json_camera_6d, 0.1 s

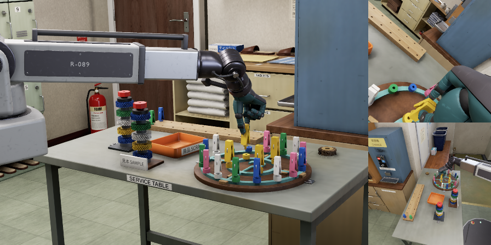R 177 17 1708, 3 97 24, 55 -22 81, 0, tips 16 35 122, 16 63 122, 7 32 70, -8 28 64, -17 31 57. Base. Camera 542, -3 -97 -24
{"arm": {"position": [0.177, 0.017, 1.708], "rotation": [-0.837, -0.111, 0.536, 0.547, -0.216, 0.809], "gripper": 0.000, "thumb": [0.016, 0.035, 0.122], "index": [0.016, 0.063, 0.122], "middle": [0.007, 0.032, 0.070], "ring": [-0.008, 0.028, 0.064], "little": [-0.017, 0.031, 0.057]}, "base": [0.000, 0.000, 0.000]}

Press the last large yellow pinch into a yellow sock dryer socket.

{"arm": {"position": [0.179, 0.026, 1.708], "rotation": [-0.836, -0.106, 0.538, 0.548, -0.212, 0.809], "gripper": 0.000, "thumb": [0.018, 0.048, 0.117], "index": [0.018, 0.053, 0.120], "middle": [0.007, 0.032, 0.070], "ring": [-0.008, 0.029, 0.063], "little": [-0.016, 0.030, 0.058]}, "base": [0.000, 0.000, 0.000]}
